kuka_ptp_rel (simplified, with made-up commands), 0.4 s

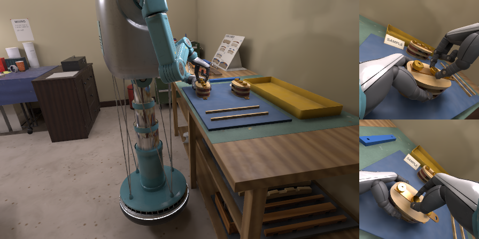R joints 8 13 -53 118 -22 -98 67, 335 -78 951, 0 1 -100, 95 -30 0, 10, tips 16 29 125, 15 64 126, 7 45 63. L joints 29 25 -83 75 20 14 96, 340 -61 901, -25 -92 -31, -97 24 6, 70, tips 16 -4 125, 22 -90 125, 5 -87 125. Torso joints 467. Base. Camera -218 -1164 1266, 32 85 -41, 93 -37 -5

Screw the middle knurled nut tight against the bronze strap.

R: PTP_REL {A1 -0.17, A2 -1.17, A3 0.17, A4 -0.75, A5 -1.41, A6 -1.35, A7 1.49}
R: GRIP(5.5)
R: SET_thumb({thumb_x -1.5, thumb_y -9.3, thumb_z 2.5})
R: SET_index({index_x -2.3, index_y 11.3, index_z 4.3})
L: PTP_REL {A1 -0.02, A2 0.06, A3 0.01, A4 0.06, A5 0.00, A6 0.03, A7 -0.01}
L: GRIP(55.4)
L: SET_thumb({thumb_x 0.1, thumb_y 3.4, thumb_z 1.0})
L: SET_index({index_x -0.1, index_y -2.2, index_z 0.7})
L: SET_middle({middle_x 0.0, middle_y -1.4, middle_z 0.1})
